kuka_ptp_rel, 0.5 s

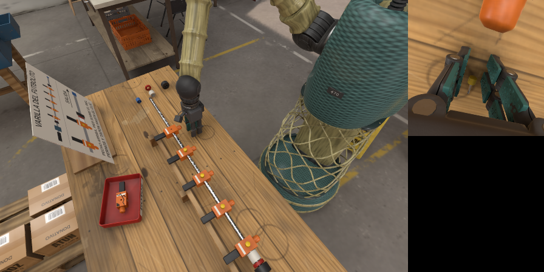R joints 143 29 7 116 131 37 41, 649 -334 18, 0 0 -100, -17 -98 0, 29. Torso joints 565. Base. Camera 983 158 734, -38 -48 -79, -75 66 -4

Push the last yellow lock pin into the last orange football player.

PTP_REL {A1 -0.04, A2 -0.04, A3 -0.01, A4 0.03, A5 -0.09, A6 -0.07, A7 0.08}
GRIP(18.8)
